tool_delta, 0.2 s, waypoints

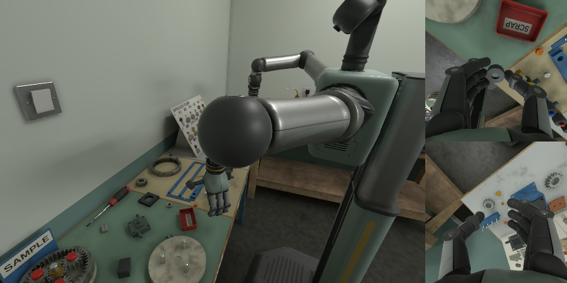R 245 379 1179, 1 100 1, -74 1 -67, 43, tips 0 -31 145, 23 28 146, 0 29 147, -23 29 146. L 19 482 522, 1 100 -1, -39 1 92, 30, tips 0 23 145, 23 -18 146, 0 -24 147, -23 -19 146. Base. Camera 553, 1 42 91, 100 -3 0

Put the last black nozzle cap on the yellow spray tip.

R500500500500500500499t500500500i500501500m500500500r500500500 L496510483499500450484t500493498i500502499m500507498r500502500 B500500500
